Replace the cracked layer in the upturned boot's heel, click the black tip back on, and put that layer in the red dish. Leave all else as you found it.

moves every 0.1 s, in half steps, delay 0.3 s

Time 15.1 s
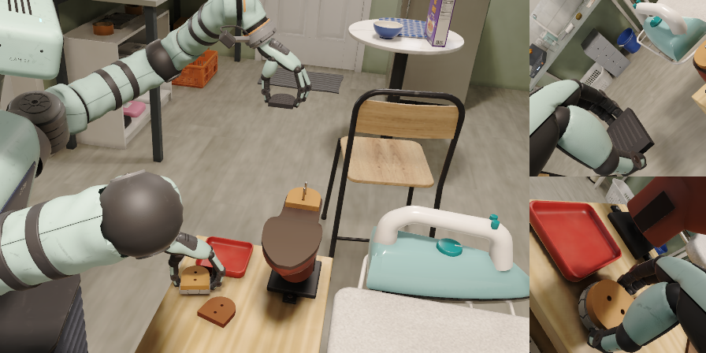C530 R478666437500600500600500508049t513509604i518570605m504570605e470585373 L514600496500600500402500520043t512489604i517434605m503434605e448599543

R500500498t500512499i499493500m500496500
Rt500504500i500498500m500498500
Rt500499500i500501500m500501500
R500496498t500499500i500501500m500502500
R500482498t500499500i500502500m500503500
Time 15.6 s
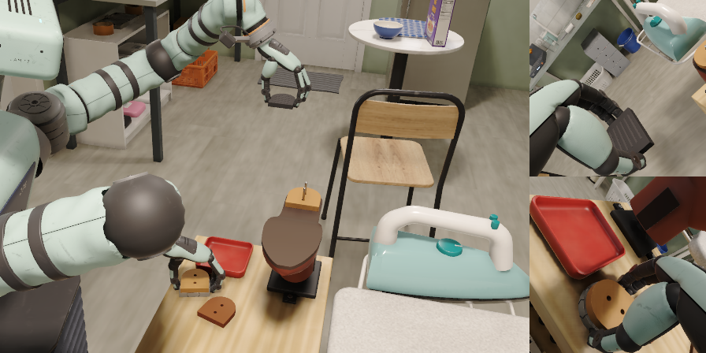C530 R478666437500600500600500508049t513508604i518570605m503570605e471585373 L514600496500600500402500520043t512489604i517434605m503434605e448599543

R501462496500502502500t500498500i500503500m500503500
R508446485500510500500t500494500i500506500m500505500
R517446472500520500500i500506500m500505500
R525466461500532500500
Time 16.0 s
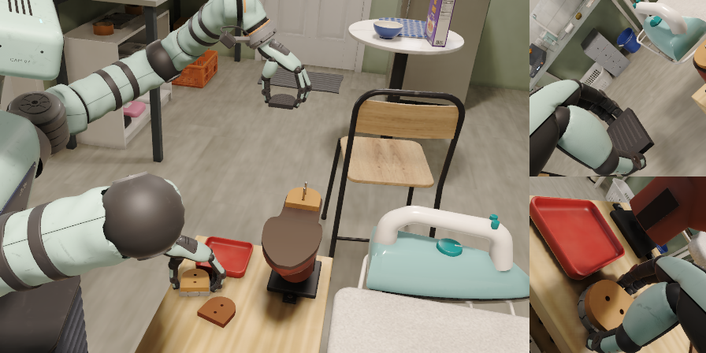C530 R478664437500600500600500508053t513506604i518572605m503573605e469583371 L515600496500600500402500520043t512489604i517434605m503434605e448599543

R531486456500540500500
R527496460500544500500
R522498467500544500500
R517498472500542500500
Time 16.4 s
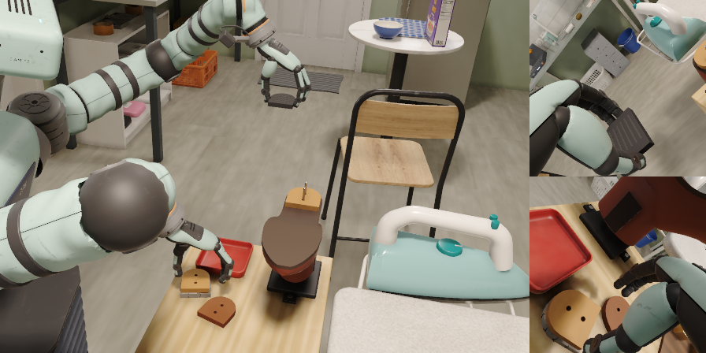C530 R483655431500600500599500489064t513501604i518578605m503577605e467578366 L514600496500600500402500520043t512489604i517434605m503434605e448599543

R515498476500538500500
R510508483500528500500
R505518489500516498500
R501512496
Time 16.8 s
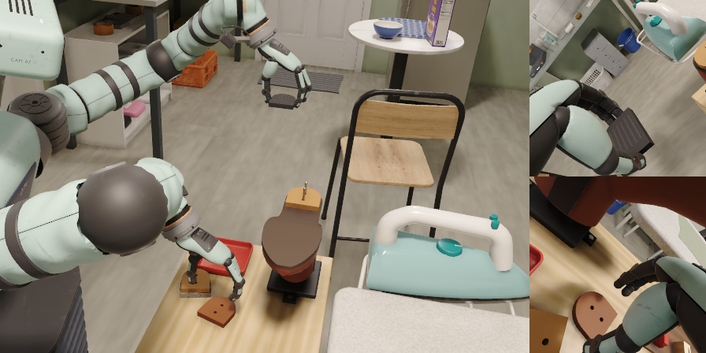C530 R488655424499600501591501458065t513500604i518578605m503578605e467578367 L514600496500600500402500520043t512489604i517434605m503434605e448599543

R498502498
hold
hold
hold
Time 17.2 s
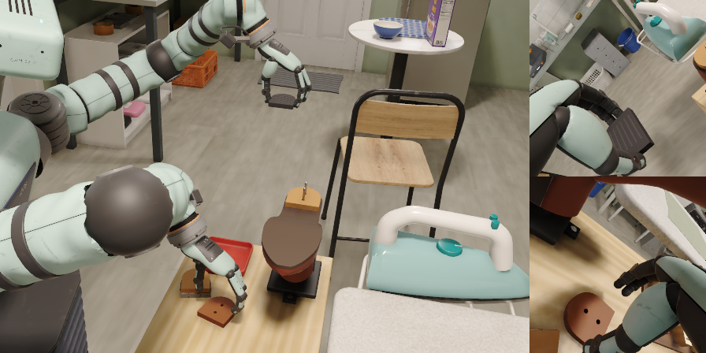C530 R489658422500600501586500449065t513500604i518578605m503578605e468580368 L514600496500600500402500520043t512489604i517434605m503434605e448599543

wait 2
R500498500
hold
Lt502481497i500510499
hold
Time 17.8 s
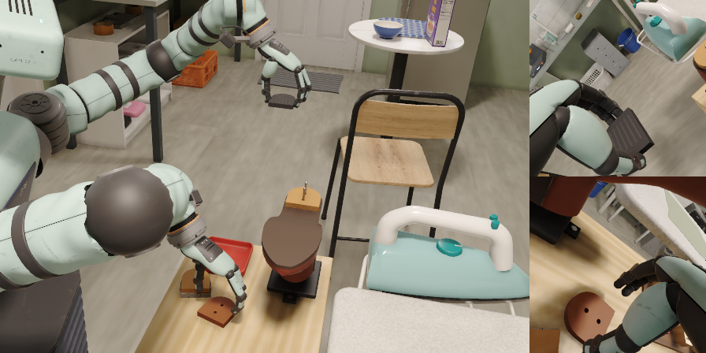C530 R489658422500600501586500449065t513500604i518578605m503578605e468580368 L514600496500600500402500520043t512489604i517434605m503434605e448599543

hold
R496512499t500502500i500499500m500499500
R496528499498500500500t500508500i500496500m500497500
R496532497498498500500t500502500i500499500m500499500
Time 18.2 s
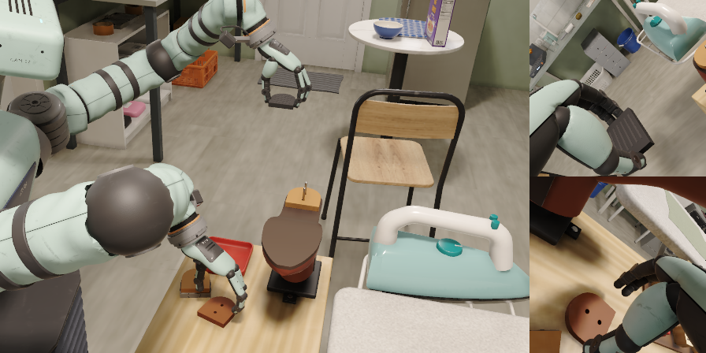C530 R490658422500600501586500449065t513500604i518578605m503578605e468580368 L514600496500600500402500520043t512489604i517434605m503434605e448599543

R498526496t500507500i500495500m500497500
R498514498t500502500i500498500
R498504498t500505500i500495500m500495500
Rt500504500i500495500m500495500
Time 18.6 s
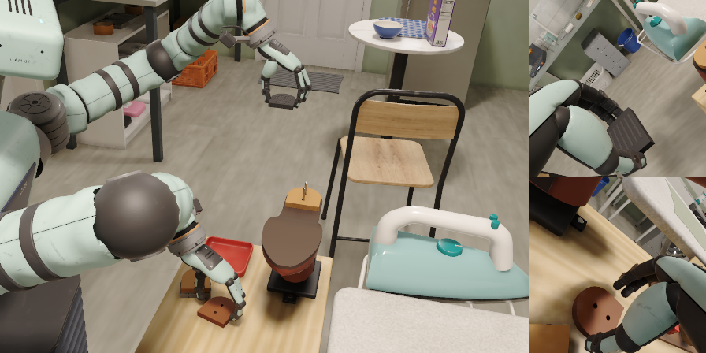C530 R489665422500600500586500449058t513505604i518576605m503576605e470584370 L514600496500600500402500520043t512489604i517434606m503434605e448599543

Rt500505500i500495500m500495500
Rt500502500i500499500m500499500
Rt500508500i500496500m500499500
Rt501515499i500492500m500497500
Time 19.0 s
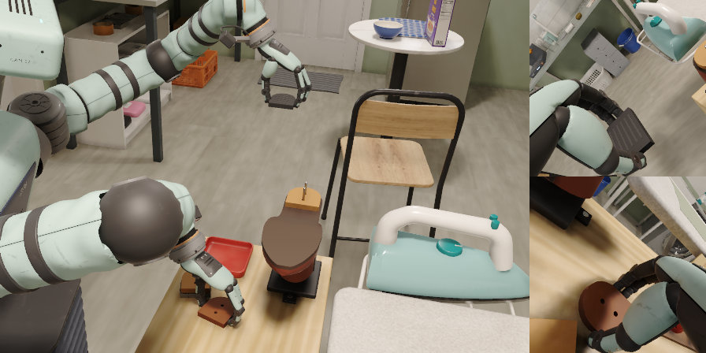C530 R489666422500600500586500450051t513508604i518572605m503572605e470584370 L514600496500600500402500520043t512489604i517434606m503434605e448599543

Rt501516498i500491499m500496499
Rt501516498i500490499m500494499
Ri500489499
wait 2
R498480498
R496458499
R490434501500496500500
R482416504500492500500e477458479
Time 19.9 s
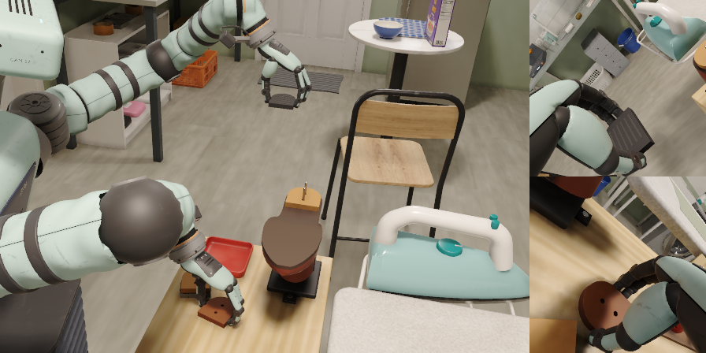C530 R489666422500600500586500449049t513510605i518571605m503572605e470583370 L514600496500600500402500520043t512489604i517434606m503434605e448599543

R477406507500490500500
R477404513500488500500
R489406526500490500500
R503410536500490500500
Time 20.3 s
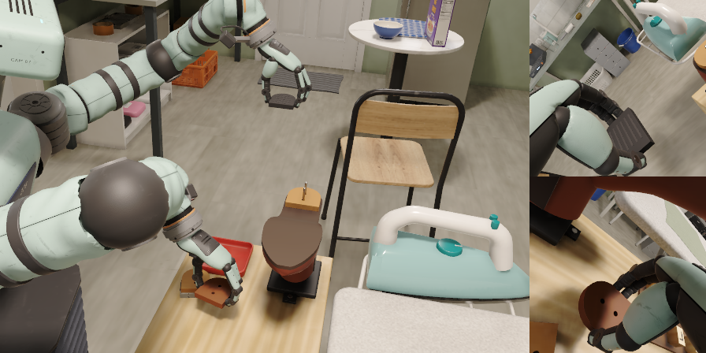C530 R487651423500600500588500453049t513510605i518571605m503572605e464574366 L514600496500600500402500520043t512489604i517434606m503434605e448599543

R514410545500490500500
R520412546500490500500
R526416545500490500500
R536422546500490498500
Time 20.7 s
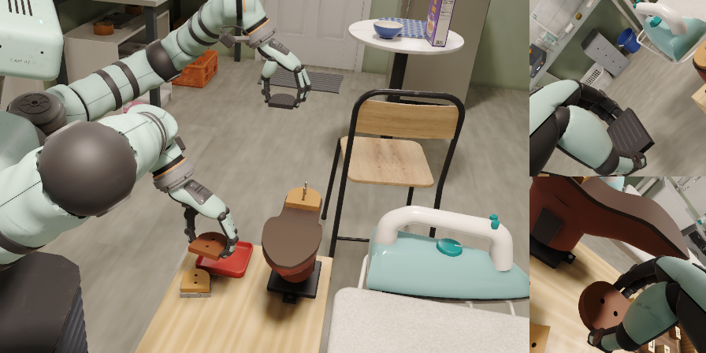C530 R486630430500600500592500461049t513510605i518571605m503572605e458564368 L514600496500600500402500520043t512489604i517434606m503434605e448599543

R554438544502490498500
R572456539502488500500
R585474532502488500500
R592488525502488498500
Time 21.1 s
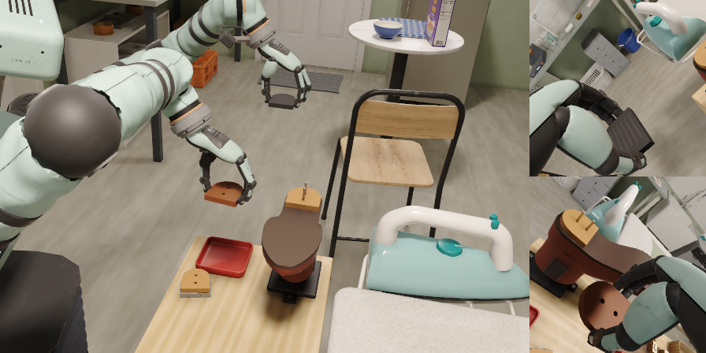C530 R493613441500600499595500468049t513510605i518571605m503572605e454560376 L514600496500600500402500520043t512489604i517434606m503434605e448599543

R592498523501488496500
R583504520500490498500
R558518513500492498500
R533532506
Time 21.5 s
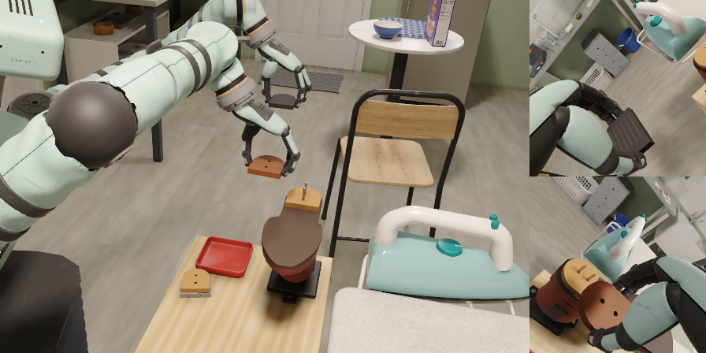C530 R512608448499600500597501476049t513510605i518571605m503572605e458566386 L514600496500600500402500520043t512489604i517434606m503434605e448599543

R514534500
R504530498
R498516496
hold
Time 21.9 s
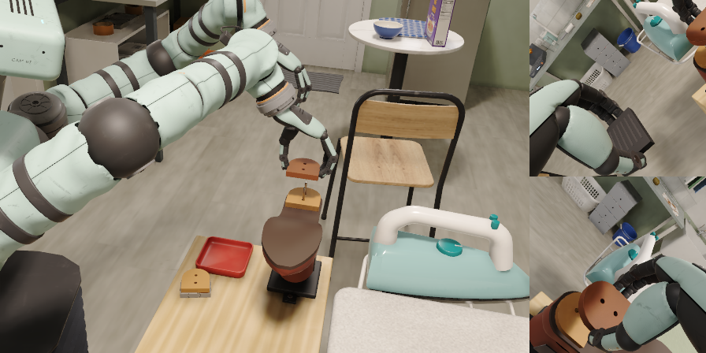C530 R524613451499600499598501481049t513510605i518571605m503572605e462572390 L514600496500600500402500520043t512489604i517434606m503434605e448599543

R498498498
hold
hold
R498498496
